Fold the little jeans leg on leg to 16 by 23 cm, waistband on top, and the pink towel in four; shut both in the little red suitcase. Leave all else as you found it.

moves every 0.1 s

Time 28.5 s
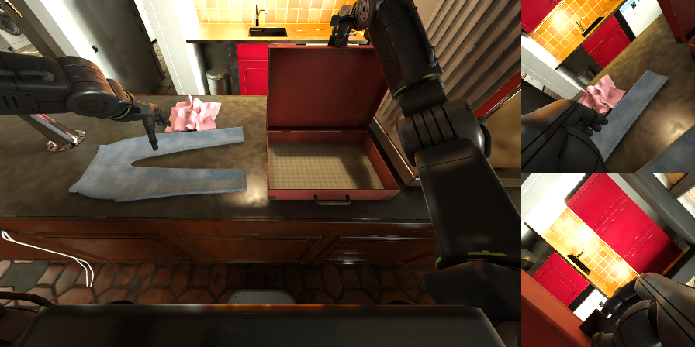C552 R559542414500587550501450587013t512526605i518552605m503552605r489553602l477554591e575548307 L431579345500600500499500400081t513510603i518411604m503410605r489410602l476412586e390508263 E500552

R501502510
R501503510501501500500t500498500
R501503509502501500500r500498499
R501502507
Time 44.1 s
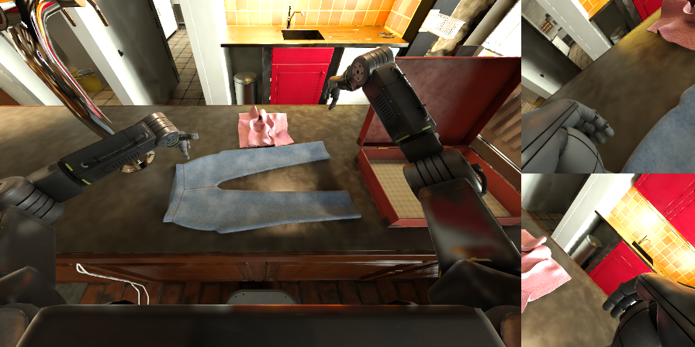C552 R561585394499599514489486598044t513511604i518568605m503568605r490568602l477570592e589570298 L430617367500600500526500403043t513488605i518432606m503433605r490432602l477431592e391570282 E500552

R501548499493499499500 L499511501
R500548499495499499500 L499511501
R500548499496500499500 L499511501
R501549499496500500500 L499511501
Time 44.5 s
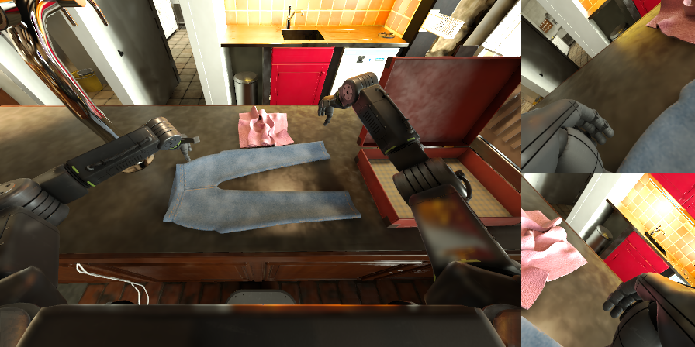C552 R561602394499600507488493599044t513511604i518568605m503568605r490568602l477570592e587575297 L430622368500600500526500403044t513489605i518432606m503433605r490432602l477431592e392572282 E500552

R501550500496500500500 L499511500
R501549501496500500500 L499512500
R500545502497500499500 L499511500
R501538502498500499500 L500509500
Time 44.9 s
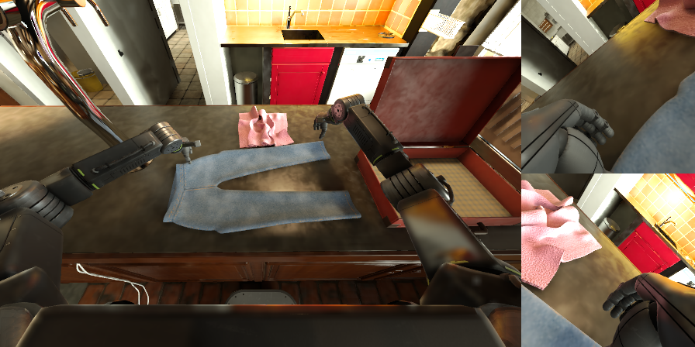C552 R561619395499600502488498599044t513511604i518568605m503568605r490568602l477570592e582580298 L429626368500600500526499403044t513489605i518432606m503433605r490432602l477431592e392574282 E500552

R500530501498500499500 L500507499
R501522500 L501505499
R500512499
hold
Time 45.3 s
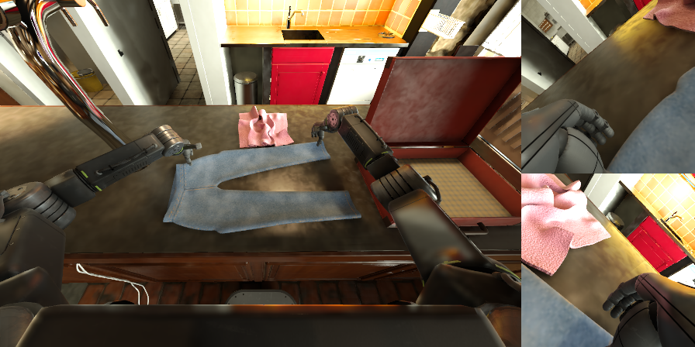C552 R562628395500600500488500599044t513511604i518568605m503568605r490568602l477570592e579582298 L429628368500600500526500403044t513489605i518432606m503433605r490432602l477431592e393575282 E500552

hold
hold
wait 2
R501504498 L500505499
R501509498 L500510499
